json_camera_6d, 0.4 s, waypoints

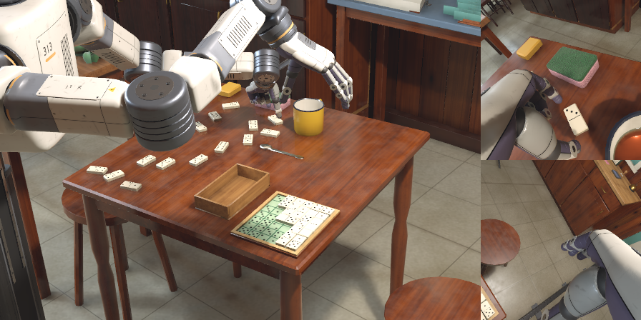R 142 -119 1430, 5 87 49, 99 2 -14, 96, tips 15 -12 123, 21 106 124, 4 106 125, -13 107 122, -28 104 102. L 94 -149 2145, 27 78 57, 37 46 -81, 38, tips 15 -10 124, 15 -83 126, 6 -43 74, -10 -40 66, -22 -39 59. Base. Camera 983, -5 -87 -49
{"right": {"position": [0.142, -0.119, 1.430], "rotation": [0.134, -0.495, 0.859, 0.990, 0.024, -0.140], "gripper": 0.096, "thumb": [0.015, -0.012, 0.123], "index": [0.021, 0.106, 0.124], "middle": [0.004, 0.106, 0.125], "ring": [-0.013, 0.107, 0.122], "little": [-0.028, 0.104, 0.102]}, "left": {"position": [0.094, -0.149, 2.145], "rotation": [0.888, -0.429, 0.167, 0.373, 0.458, -0.807], "gripper": 0.038, "thumb": [0.015, -0.010, 0.124], "index": [0.015, -0.083, 0.126], "middle": [0.006, -0.043, 0.074], "ring": [-0.010, -0.040, 0.066], "little": [-0.022, -0.039, 0.059]}, "base": [0.000, 0.000, 0.000]}

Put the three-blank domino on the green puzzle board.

{"right": {"position": [0.142, -0.119, 1.430], "rotation": [0.134, -0.495, 0.858, 0.990, 0.024, -0.140], "gripper": 0.096, "thumb": [0.015, -0.012, 0.123], "index": [0.021, 0.106, 0.124], "middle": [0.004, 0.106, 0.125], "ring": [-0.013, 0.107, 0.122], "little": [-0.028, 0.104, 0.102]}, "left": {"position": [0.094, -0.146, 2.159], "rotation": [0.858, -0.465, 0.217, 0.437, 0.442, -0.783], "gripper": 0.038, "thumb": [0.015, -0.010, 0.124], "index": [0.015, -0.083, 0.126], "middle": [0.006, -0.043, 0.074], "ring": [-0.010, -0.040, 0.065], "little": [-0.021, -0.040, 0.058]}, "base": [0.000, 0.000, 0.000]}
